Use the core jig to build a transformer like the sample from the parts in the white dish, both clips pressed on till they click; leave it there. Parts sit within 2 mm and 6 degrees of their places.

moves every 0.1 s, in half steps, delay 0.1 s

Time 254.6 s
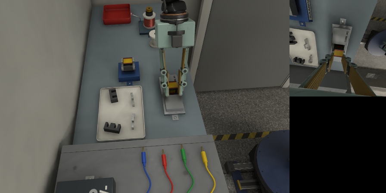C552 R522656381503591459600500506036e580479397

hold
R501504503
R501506503
R499508502
R500504500
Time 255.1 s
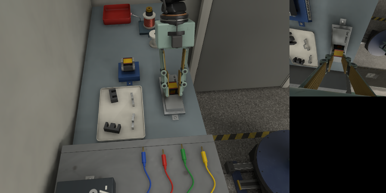C552 R522657382503591458600500506036e580479398

hold
hold
R500500500500500500511
hold
hold
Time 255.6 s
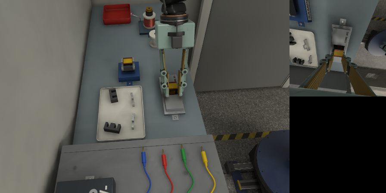C552 R522657382503591459600500506036e580480398

hold
hold
hold
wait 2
R500488500
R498470499
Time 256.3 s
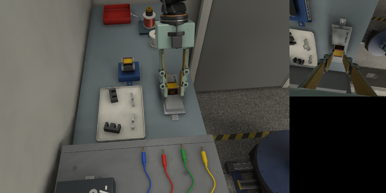C552 R522657382503591459600500506047e580480398

R495440498
R484420491496502498500
R458422475490506498500
R430442460483510499517
R409474449478512499500
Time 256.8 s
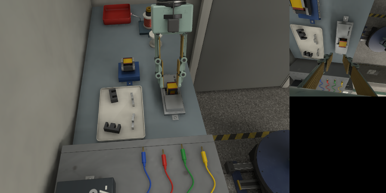C552 R516640378501589455600500503047e585472395

R400500445476512500500
R396522443475514502500
R400532445476516505500
R403540447475516507500
R403548447477516507500
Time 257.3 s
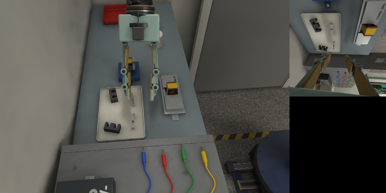C552 R490642363497580440600498492064e573487394

R411552450477516507500
R420550454479514508500
R437544466483512508500
R456536476488510508500
R475524487492508508500
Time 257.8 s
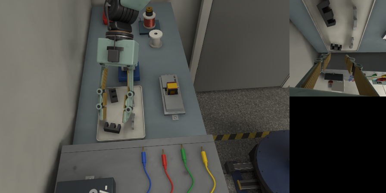C552 R468654351489568428598498483064e559513393

R485516494496506505500
R495508496
hold
hold
hold
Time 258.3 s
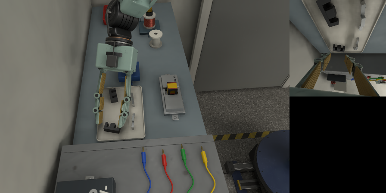C552 R467656350486567427598500480064e558515393

R500514500
R500526500
R500536500
R500534500
R500526500
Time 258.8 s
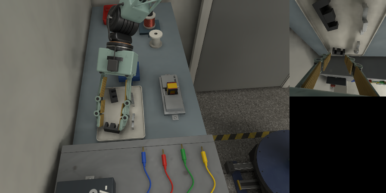C552 R467663350486567427598500480064e557520394

R500516500
hold
hold
hold
R500500500500500500483
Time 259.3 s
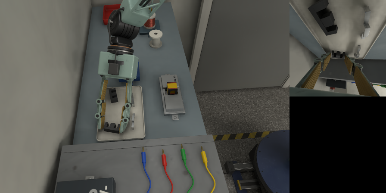C552 R467665350485567427598500480064e556521394

hold
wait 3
R500500500500500500492
hold
hold
R500486500
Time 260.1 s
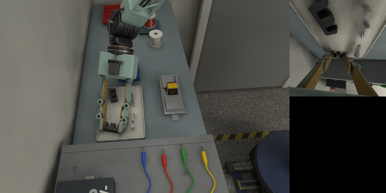C552 R467665350485567427598500480054e556521394

R505472502
R530456516502496501500
R559452530500492500500
R585458544499488497500
R598470550499484497500
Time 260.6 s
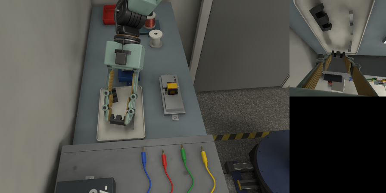C552 R475656355486567427598501482054e560512396

R604480552500480496500
R605484555500480496500
R607492554500480496500
R606498551500480496500
R600508551500482496500
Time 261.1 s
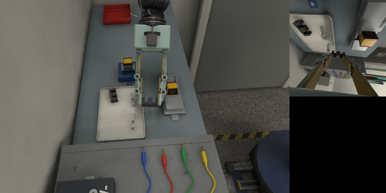C552 R506651371497567426600502497054e572498410

R591516547500484496500
R570522535500486496500
R547524523500488496500
R524522510
R509516504
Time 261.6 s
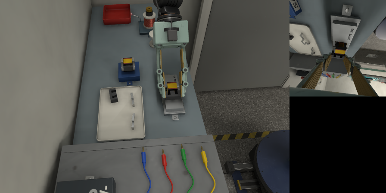C552 R522656379504566425600500506054e574499417

hold
R502504501502500501500
hold
hold
hold
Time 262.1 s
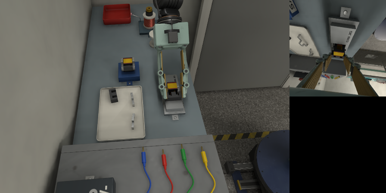C552 R523658379505567426600500507054e574500417

R498502504
R499504508
R500504511
R500502511
R500500511
R499500513
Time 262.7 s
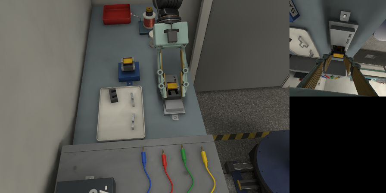C552 R522659381505567426600500507054e574501419

R499500513
R499500513
R500500511
R500500511
R499500508
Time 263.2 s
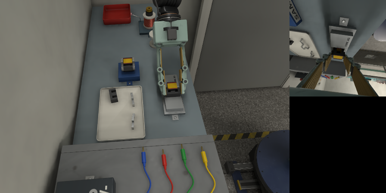C552 R522659384505567426600500507054e574502421

hold
hold
hold
R500500500500500500510
hold
hold
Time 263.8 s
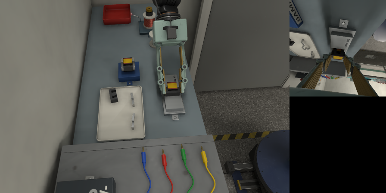C552 R522659385505567426600500507055e574502421

hold
hold
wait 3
R500484500
R498466499500502500500
R487442501500510500500
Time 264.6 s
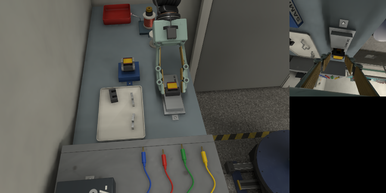C552 R522658385505567426600500507065e575501421

R470430500498520499500
R439438499496540500500
R413462499493558501500
R405484502492566503500
R407496503494566504500
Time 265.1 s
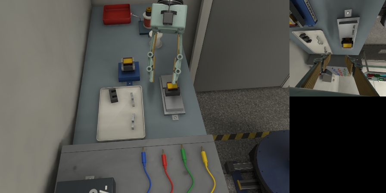C552 R510643385484565426598499479065e581489419

R414504502496562505500
R423512501498558505500
R427516503498556505500
R433518503498552505500
R436522502500548504500
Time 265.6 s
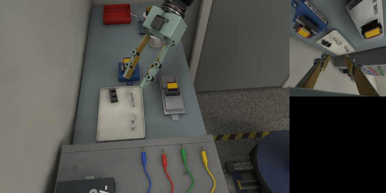C552 R485644385444561444570499428065e580486411

R439524504500546504500
R440526502500546504500
R440532502502546505500
R447534501503542503500
R460538502503532503500
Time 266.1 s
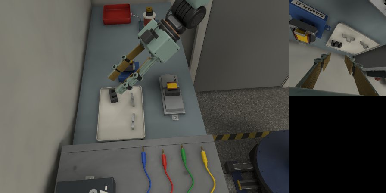C552 R469651385425558470537499407065e571491398

R475534502503522503500
R488524501502514501500
R496512498
R500508500502502501500
hold
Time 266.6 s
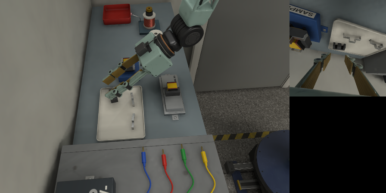C552 R464656385421558480524499403065e568496393

hold
hold
R500510500
R500520500
R498528499
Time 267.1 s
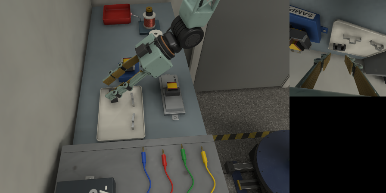C552 R464658385421558481523500403065e566498393

R500528500
R500522500
R500512500
hold
R500500500
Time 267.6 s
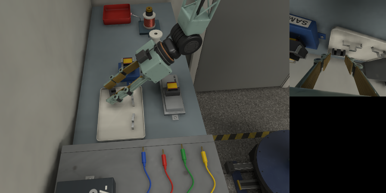C552 R464664385420557481523500403065e564502394

R500500500500500500482
hold
hold
hold
hold
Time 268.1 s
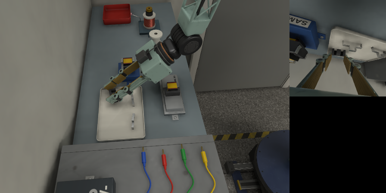C552 R464664385420557481523500403054e564502393

hold
R500488500
R502474501500502500500
R518458504500516500500
R534454506501530498500
R544456509501540498500
R549466508501546498500
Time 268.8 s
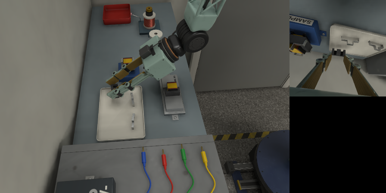C552 R469655387418557492510499400054e569491386

R551472509503548499500
R554474511504552500500
R556476512503554499500
R556478512503554499500
R556482512503554499500
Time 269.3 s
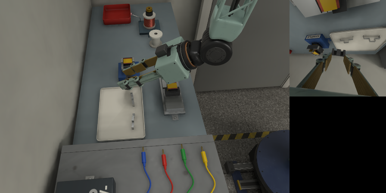C552 R481648389421557523472499404054e571484369

R557484510503552497500
R557486510503552497500
R557486510503554497500
R557490510503554499500
R560492509503554499500
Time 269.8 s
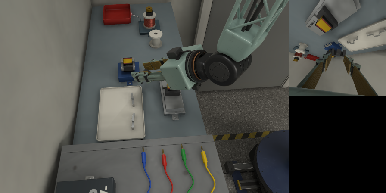C552 R496643393440558555432499427054e575479349

R560496509503554499500
R561502509503556499500
R565510511503558499500
R563522510501556498500
R556540507502548496500
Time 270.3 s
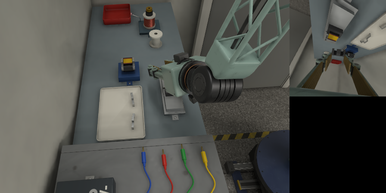C552 R512643396473558577405499468054e574483337

R539554506501534498500
R521554503502518501500
R508542501
R500526500
R500512500
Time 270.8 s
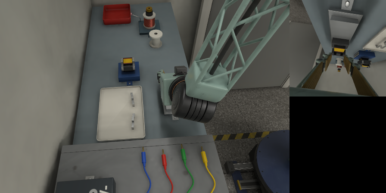C552 R521655397495557582400500494054e566496335

R500504500498500499500
hold
hold
R501500498
R500504496
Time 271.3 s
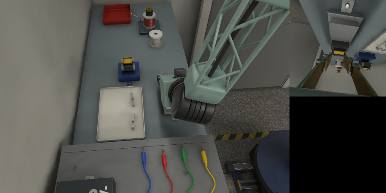C552 R521656397495557582400500494054e565497335

R501504492
R502502490
R500500489
R500500489
R501500487
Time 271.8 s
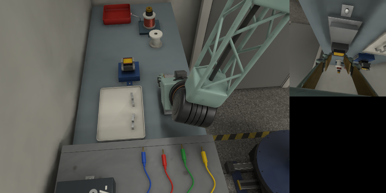C552 R521657395495557582400500493054e565498333

R501500487
R501500487
R500500489
R500500489
R499500493
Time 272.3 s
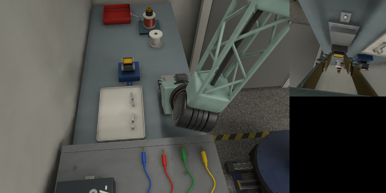C552 R522657392495557582400500493054e565498330

hold
hold
R500500500500500500511
hold
hold
hold
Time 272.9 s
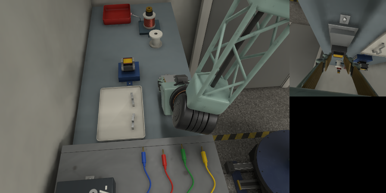C552 R521657391495557582400500494062e565498330

hold
hold
R500486500
R498470499500498500500
R490452489498486499500
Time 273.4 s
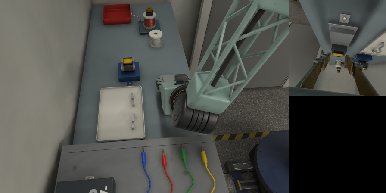C552 R521655391495557582400500493066e566497330

R477446477498470499500
R461456463497454501500
R451476452496444500467
R450494450496440498500
R452502450496440498500
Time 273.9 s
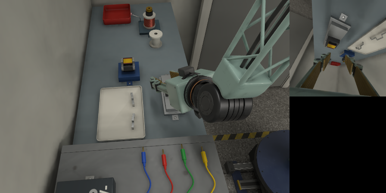C552 R512645382466559573409500458066e575483329

R455510454496444498500
R456512457496446498500
R456514457496446498500
R456516457495446498500
R457518455495444498500
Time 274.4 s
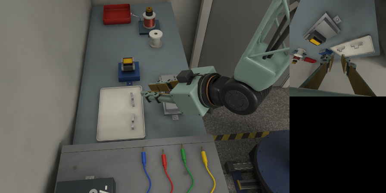C552 R499648369435562544445502417033e576480335

R458522455495444498500
R458526457495444498500
R459526460495448498500
R468522468496458498500
R479518478496468500500
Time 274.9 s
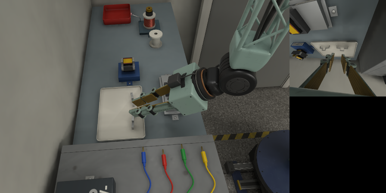C552 R489653358425564514483502401033e573482347

R489514491496480500500
R495510498496490500500
hold
R497502501
hold
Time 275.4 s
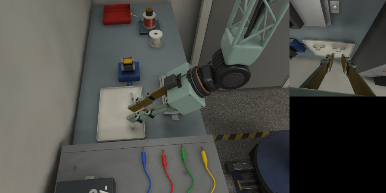C552 R487656356424564504495500400033e570485353

hold
R499514502
R500528500
R498530499
R500518500
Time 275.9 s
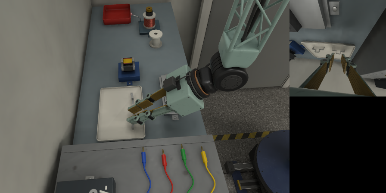C552 R487660356424565503495500400033e569488354

R500506500
R500502500
hold
R500500500500500500480
R500500500
hold
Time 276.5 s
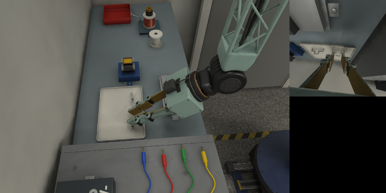C552 R487661356423564503495500400033e567490354

hold
hold
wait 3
R500490500
R504476502
R520458513500498500500
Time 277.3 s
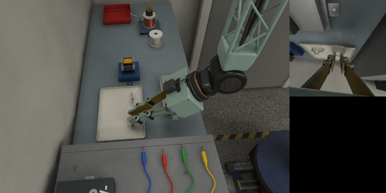C552 R487661356423564503495500400020e567489354

R539448530
R561450546500494500500
R574460555
R583468560498494499500
R586474564498492499500
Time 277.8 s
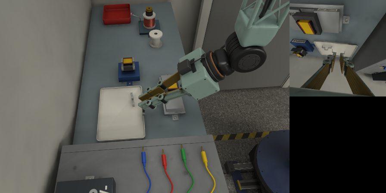C552 R502648366423564501498500400020e578475367

R585482566498492499500
R586490564498492499500
R579498559500494500500
R571508553500494500500
R553518539
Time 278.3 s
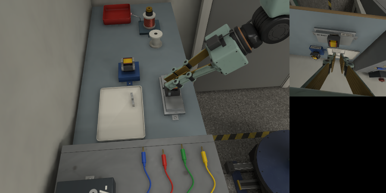C552 R522644382423564496504500400020e583472385

R533522525
R517520512
R505516504501500498500
hold
R500502500
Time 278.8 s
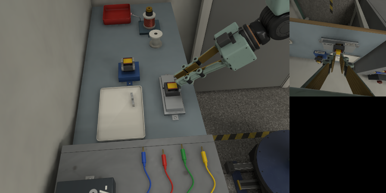C552 R530649388423564495506500400020e581477396

hold
hold
hold
R500502500
R500506500
R500510500
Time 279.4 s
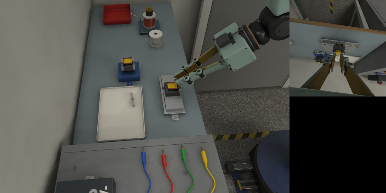C552 R530649388424564495506500400020e581477396

R500512500
R500512500
R500512500
R500510500
R500510500
